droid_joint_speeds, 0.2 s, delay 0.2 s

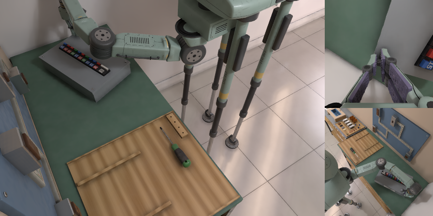R joints 17 102 80 75 81 103 139, 564 -486 95, 0 0 -100, 79 61 0, 7. Torso joints 560. Base. Camera 792 679 923, -32 -51 -80, -84 54 -1

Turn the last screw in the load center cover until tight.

[0.00, 0.00, 0.00, -0.01, 0.01, 0.00, 0.19, 1.00, 0.000, 0.000, 0.000, 0.00]
